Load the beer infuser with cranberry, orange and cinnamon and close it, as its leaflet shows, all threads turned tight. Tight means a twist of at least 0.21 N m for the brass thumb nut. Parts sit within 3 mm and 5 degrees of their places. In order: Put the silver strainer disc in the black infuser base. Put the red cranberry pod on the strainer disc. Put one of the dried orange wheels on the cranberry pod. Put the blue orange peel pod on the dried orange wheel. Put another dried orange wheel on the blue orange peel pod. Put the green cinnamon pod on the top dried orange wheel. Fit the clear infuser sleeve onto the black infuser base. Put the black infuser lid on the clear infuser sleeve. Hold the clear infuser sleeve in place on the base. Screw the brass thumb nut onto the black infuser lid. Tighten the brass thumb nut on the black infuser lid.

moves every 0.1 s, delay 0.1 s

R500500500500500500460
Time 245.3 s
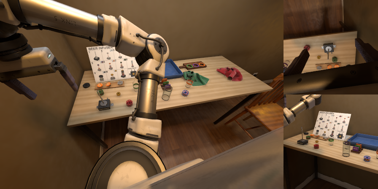C550 R433561304501600500405501469110e511540330

R501504506500501500500
R503510515499504500500
R505516526497507499500
R506521535496510499500e520507499
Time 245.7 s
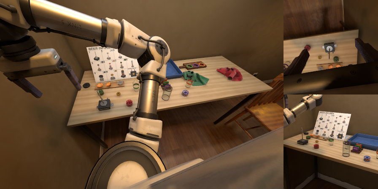C550 R435565311501600498403501475110e513543331

R507525541496513499500e524503496
R508526543496515500500e520510499
R508526542495516500500e515516502
R507525540494517500500
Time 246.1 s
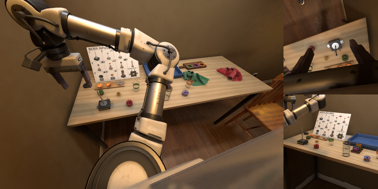C550 R438576329501600490400501496072e522548331

R506523538495517500500
R506522537495517501500
R506522535495517501500e508507500
R506522534495517501500e509500497
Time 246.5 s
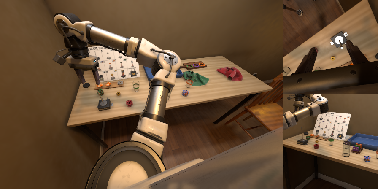C550 R441586345496598482402501522070e525553332

R506520534495517502500e507502498
R506520534495517503500
R506520533495517503500
R505520533495517503500
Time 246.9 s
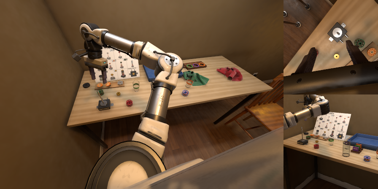C550 R443595360487596476412500547070e528557332

R505520533495517503500
R506521534496517503500
R506521535496517504500
R506522535496517504500
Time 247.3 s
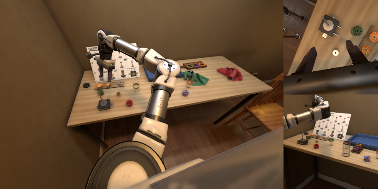C550 R445603373478594473424501565070e528562333

R506523536497517504500
R506524538497517504500
R507525540497517505500
R508526542498517505500
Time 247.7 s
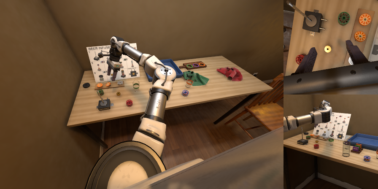C550 R448613389465590475444501583070e527570335

R508529542498516505500
R508530541498514504500
R506529536499511503500
R505526529500508503500
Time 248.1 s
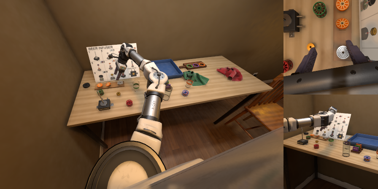C550 R452626407454587481464501593070e520579338

R504521520501505502500
R502516512
R500511505
hold
